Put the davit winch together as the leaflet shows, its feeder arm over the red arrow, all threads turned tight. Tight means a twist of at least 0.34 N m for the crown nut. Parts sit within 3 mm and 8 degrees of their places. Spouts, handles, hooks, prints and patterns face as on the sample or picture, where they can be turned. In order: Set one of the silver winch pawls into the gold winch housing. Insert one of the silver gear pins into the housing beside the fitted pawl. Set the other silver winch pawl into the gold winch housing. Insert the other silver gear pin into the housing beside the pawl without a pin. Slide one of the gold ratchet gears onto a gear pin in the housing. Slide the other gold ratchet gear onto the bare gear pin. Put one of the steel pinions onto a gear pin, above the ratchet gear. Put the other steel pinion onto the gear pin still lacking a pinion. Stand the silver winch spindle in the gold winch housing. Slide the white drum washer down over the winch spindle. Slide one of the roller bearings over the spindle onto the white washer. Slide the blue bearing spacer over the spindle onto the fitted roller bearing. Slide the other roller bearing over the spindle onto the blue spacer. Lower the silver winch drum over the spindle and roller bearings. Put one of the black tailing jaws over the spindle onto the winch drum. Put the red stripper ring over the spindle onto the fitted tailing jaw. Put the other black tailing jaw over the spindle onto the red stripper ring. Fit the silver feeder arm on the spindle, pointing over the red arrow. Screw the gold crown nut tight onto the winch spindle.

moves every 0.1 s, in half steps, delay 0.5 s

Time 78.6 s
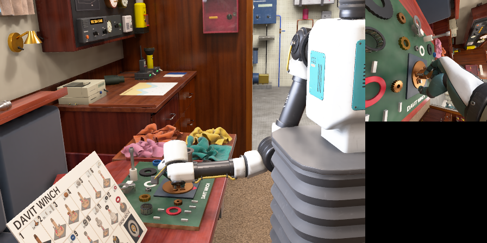C517 R485653563536585539433495574024t515519625i517572625m507543574r490540566l479539560e564615521

R507502486471500529500
R507504486471500529500
R510504487471498529500
R510506487471498529500
R509508490471500529500
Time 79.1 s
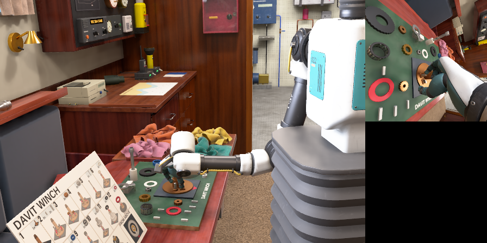C517 R485653559519596522433496574025t515519625i515574625m507543574r490540566l479539560e573617524

R509510490470500528500
R509514490472498527500
R509516490474498526500
R505516491479500522500
R503514492483500516500
